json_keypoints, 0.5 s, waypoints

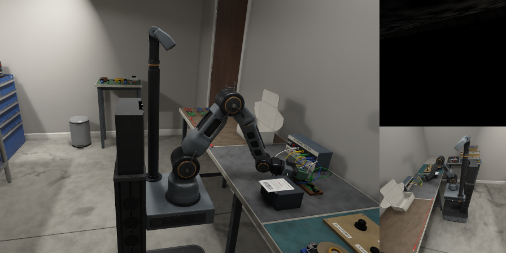R 589 -82 50, 91 -36 -20, 37 93 0, 10. Base. Camera -145 -886 598, 22 91 -35, 98 -21 6
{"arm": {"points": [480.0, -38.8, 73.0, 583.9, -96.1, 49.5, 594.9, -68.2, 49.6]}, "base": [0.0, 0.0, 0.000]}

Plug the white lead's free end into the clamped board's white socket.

{"arm": {"points": [481.2, -39.2, 80.0, 581.3, -103.1, 51.8, 597.9, -61.3, 51.8]}, "base": [0.1, 0.0, 0.000]}
